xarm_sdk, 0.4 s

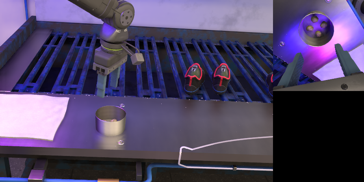R 410 -355 134, 5 9 -99, -89 45 0, 64. Camera -417 -396 567, 88 -5 -47, -2 -100 6
arm.set_servo_cartesian([409.6, -355.4, 134.2, -179.8, 5.8, -116.8])
arm.set_gripper_position(494)

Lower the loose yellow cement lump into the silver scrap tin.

arm.set_servo_cartesian([409.5, -355.7, 133.9, -180.1, 5.9, -116.8])
arm.set_gripper_position(847)
